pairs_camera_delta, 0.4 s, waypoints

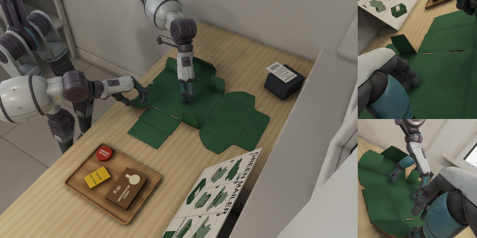R -167 -75 1162, 39 48 79, 87 -48 -14, 22, tips 18 36 153, 30 78 155, 6 78 155. L 21 -123 1265, 1 63 78, -19 -76 62, 83, tips 21 -5 153, 30 -107 154, 6 -108 154. Base. Camera 928, 2 -63 -78

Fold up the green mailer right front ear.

R: position x=+9 y=-18 z=-2 rotation rx=+0.6 ry=+0.1 rz=+0.1 grip=-11 thumb thumb_x=+11 thumb_y=+11 thumb_z=-2 index index_x=+0 index_y=+0 index_z=+0 middle middle_x=+0 middle_y=+0 middle_z=+0 | L: position x=-1 y=+13 z=+22 rotation rx=+0.1 ry=+0.0 rz=+0.0 grip=-3 thumb thumb_x=+1 thumb_y=-4 thumb_z=+0 index index_x=+0 index_y=-1 index_z=+0 middle middle_x=+0 middle_y=+0 middle_z=+1 | base forward=+0 left=+0 turn_left=+0.0
